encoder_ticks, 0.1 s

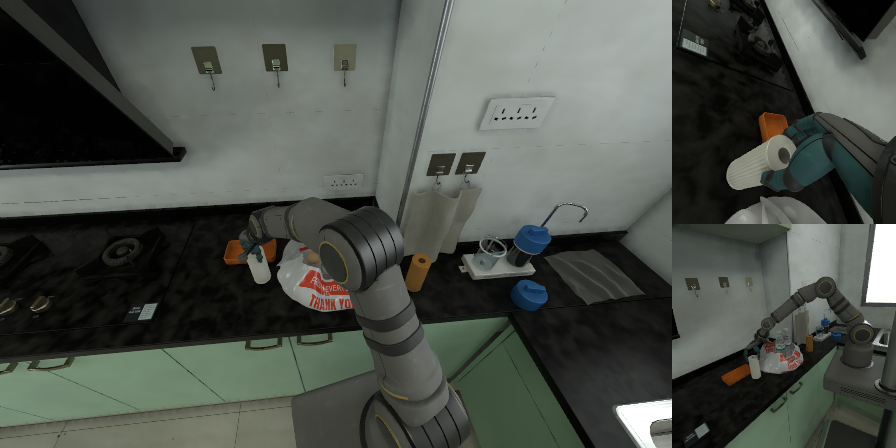R joints -14 31 10 94 2 18 -11, 549 231 139, 0 0 -100, 86 51 0, 45, tips 13 12 104, 19 69 106, 3 70 105. Torso joints 552. Base. Head -16 44. Camera 19 137 728, 69 -20 -69, -28 -96 0
1884,2406,2161,3119,2067,2257,1925,45,13,12,104,19,69,106,3,70,105,552,0,0,2048,1865,2549

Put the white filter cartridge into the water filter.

1902,2311,2159,3121,2075,2348,1935,30,15,39,98,18,52,103,4,58,103,552,0,0,2048,1864,2549
